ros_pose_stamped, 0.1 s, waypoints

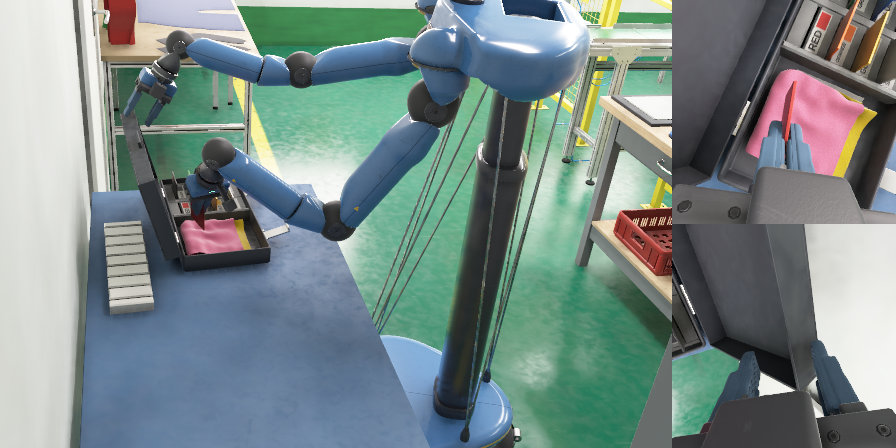R 838 -29 257, 46 22 -86, 78 37 51, 52. L 613 190 130, 31 -38 -87, -77 -63 0, 6. Base. Camera 138 1868 1102, 7 -86 -50, -99 -12 8
right_pose: {position: {x: 0.8384, y: -0.0289, z: 0.2568}, orientation: {x: 0.515, y: 0.815, z: 0.226, w: 0.141}}
right_gripper: {position: 0.0516}
left_pose: {position: {x: 0.6129, y: 0.1901, z: 0.1297}, orientation: {x: 0.875, y: -0.413, z: 0.230, w: 0.110}}
left_gripper: {position: 0.0062}
base: {forward: 0.0000, left: 0.0000, turn_left: 0.000}

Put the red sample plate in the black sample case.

right_pose: {position: {x: 0.8383, y: -0.0288, z: 0.2568}, orientation: {x: 0.511, y: 0.816, z: 0.228, w: 0.142}}
left_pose: {position: {x: 0.6422, y: 0.1505, z: 0.1233}, orientation: {x: 0.845, y: -0.470, z: 0.224, w: 0.124}}
left_gripper: {position: 0.0035}
base: {forward: 0.0002, left: 0.0001, turn_left: 0.000}
